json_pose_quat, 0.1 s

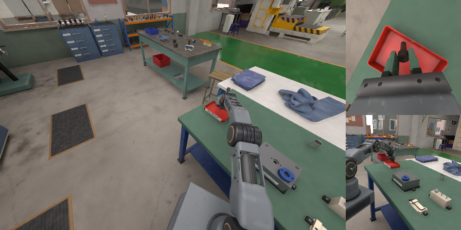R 784 192 74, 58 16 -80, 26 -97 0, 25. Base. Camera 11 204 684, 60 32 -73, 47 -88 0
{"arm": {"position": [0.784, 0.192, 0.074], "rotation": [0.043, -0.941, -0.122, -0.312], "gripper": 0.025}, "base": [0.000, 0.000, 0.000]}

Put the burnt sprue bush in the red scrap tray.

{"arm": {"position": [0.781, 0.192, 0.055], "rotation": [0.042, -0.940, -0.123, -0.314], "gripper": 0.023}}
